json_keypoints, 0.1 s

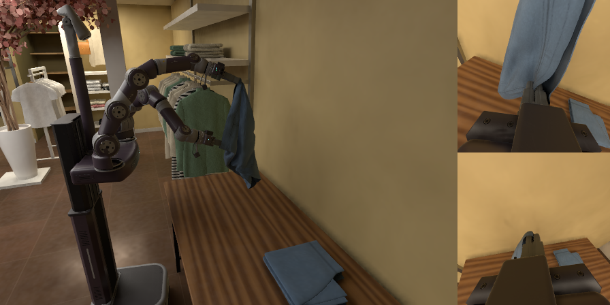R 676 -78 733, 91 -15 -39, -3 -95 31, 3. L 605 -103 418, 91 19 -38, 27 -95 15, 6. Base. Camera 414 -1397 877, 15 92 -36, 99 -17 -1
{"right": {"points": [566.4, -59.8, 779.2, 675.9, -66.8, 729.3, 675.3, -88.5, 736.3]}, "left": {"points": [495.9, -126.2, 463.7, 608.1, -115.6, 420.4, 601.0, -90.5, 416.4]}, "base": [0.0, 0.0, 0.000]}

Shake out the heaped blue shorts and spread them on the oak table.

{"right": {"points": [562.1, -68.5, 778.0, 671.3, -72.3, 727.2, 670.4, -93.9, 731.6]}, "left": {"points": [492.8, -91.1, 465.8, 606.0, -87.2, 424.3, 601.2, -62.5, 421.1]}}
